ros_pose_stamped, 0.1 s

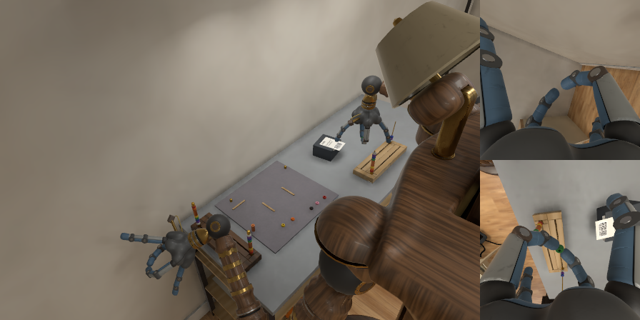R 490 -586 1045, 0 1 -100, 60 -80 -1, 12, tips 0 -16 162, 116 0 176, 0 16 162, -116 0 177. L 646 508 1066, 43 83 -36, 79 -54 -28, 12, tips 0 16 163, 144 0 159, 0 -16 163, -143 0 160. Base. Camera -98 653 2023, 60 -49 -63, -69 -72 -10
right_pose: {position: {x: 0.4903, y: -0.5863, z: 1.0452}, orientation: {x: -0.948, y: -0.318, z: 0.000, w: 0.005}}
right_gripper: {position: 0.0118}
right_thumb: {thumb_x: 0.0000, thumb_y: -0.0157, thumb_z: 0.1617}
right_index: {index_x: 0.1158, index_y: 0.0003, index_z: 0.1764}
right_middle: {middle_x: -0.0004, middle_y: 0.0158, middle_z: 0.1619}
right_ring: {ring_x: -0.1159, ring_y: 0.0000, ring_z: 0.1770}
left_pose: {position: {x: 0.6459, y: 0.5083, z: 1.0662}, orientation: {x: -0.763, y: -0.315, z: -0.432, w: 0.363}}
left_gripper: {position: 0.0120}
left_thumb: {thumb_x: 0.0000, thumb_y: 0.0160, thumb_z: 0.1626}
left_index: {index_x: 0.1440, index_y: 0.0002, index_z: 0.1595}
left_middle: {middle_x: 0.0002, middle_y: -0.0156, middle_z: 0.1626}
left_ring: {ring_x: -0.1431, ring_y: 0.0000, ring_z: 0.1602}
base: {forward: 0.0000, left: 0.0000, turn_left: 0.000}

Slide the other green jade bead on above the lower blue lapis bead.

right_pose: {position: {x: 0.4855, y: -0.6397, z: 1.0449}, orientation: {x: -0.945, y: -0.327, z: 0.001, w: 0.001}}
right_gripper: {position: 0.0000}
right_thumb: {thumb_x: 0.0000, thumb_y: -0.0121, thumb_z: 0.1588}
right_index: {index_x: 0.1159, index_y: 0.0003, index_z: 0.1763}
right_middle: {middle_x: -0.0004, middle_y: 0.0090, middle_z: 0.1578}
right_ring: {ring_x: -0.1158, ring_y: 0.0000, ring_z: 0.1771}
left_pose: {position: {x: 0.6458, y: 0.5082, z: 1.0660}, orientation: {x: -0.763, y: -0.315, z: -0.432, w: 0.364}}
left_thumb: {thumb_x: 0.0000, thumb_y: 0.0161, thumb_z: 0.1626}
left_index: {index_x: 0.1463, index_y: 0.0002, index_z: 0.1573}
left_middle: {middle_x: 0.0002, middle_y: -0.0153, middle_z: 0.1620}
left_ring: {ring_x: -0.1469, ring_y: 0.0000, ring_z: 0.1565}
